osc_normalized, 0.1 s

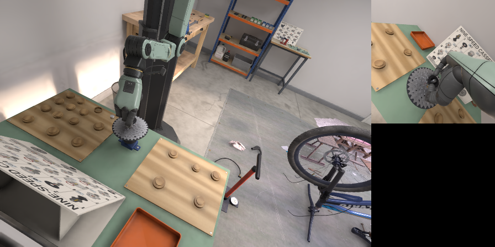R 440 -312 146, -1 0 -100, 88 -48 -1, 17, tips 22 31 129, 23 81 131, 8 53 76, -13 51 67. Base. Camera 900 -448 637, -55 48 -68, 43 87 26

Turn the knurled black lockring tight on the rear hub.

[0.002, 0.005, 0.000, -0.004, -0.001, -0.182, 0.97, 0.000, 0.000, 0.000, 0.000, 0.000, 0.000, 0.000, 0.000, 0.000, 0.000, 0.000, 0.000, 0.000, 0.000, 0.000]
